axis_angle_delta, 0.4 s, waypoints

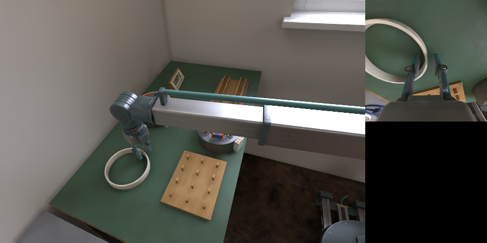R 1021 100 28, 0 0 -100, -38 -93 0, 30. Base. Camera 664 434 620, 33 -63 -70, -92 -38 -9

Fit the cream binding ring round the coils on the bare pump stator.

position: 0.0 0.0 -0.1; gripper: 0.0
base: 0.0 0.0 0.0
